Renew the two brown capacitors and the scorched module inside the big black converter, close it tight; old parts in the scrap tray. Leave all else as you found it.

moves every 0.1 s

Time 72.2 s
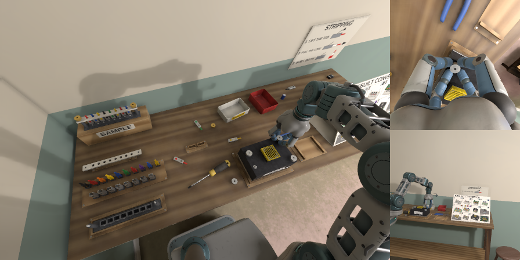C558 R593647332500600500505500400023t500480658i521500658m500521657r479500657e583557265 E570558

R500500499500452500500t500501500m500499500r501500500
R500500499500440500500t500510495i485500492m500486493r513500493
R500500500500437500500t500520490i473500484m500475485r526500485
R500500500500437500500t500525485i465500476m500467477r534500477
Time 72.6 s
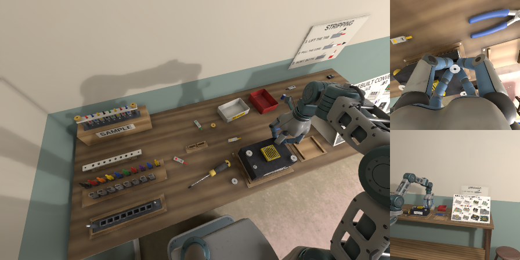C558 R593647332500600500580500440019t500481657i519500657m500518656r482500657e584559264 E570558

R500499500500437500500t500523486
R500499500500438500500m500468478
R500499500500438501500
R500499500500437501500
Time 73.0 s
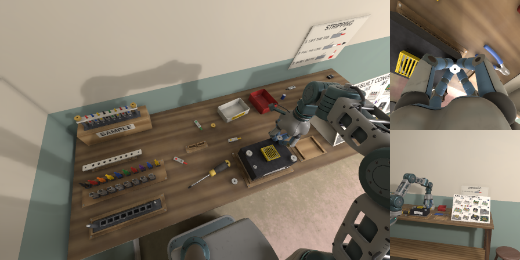C558 R593647332500600500599500514018t500482656i519500657m500518656r482500656e585559264 E570558

R500499499500437500500e503505497
R500499499500438500500
R500499499500438500500
R499499500500437500500
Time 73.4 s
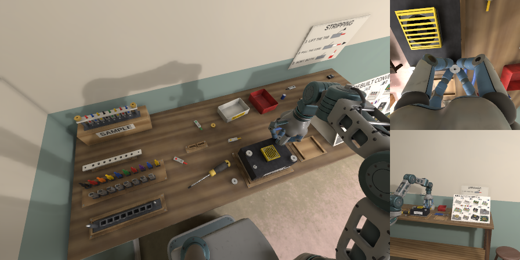C558 R593647332500600500540500591018t500482656i519500657m500518656r482500656e586561263 E570558

R499499500500437500500
R500499499500437500500
R500499499500438500500
R500499499500438500500
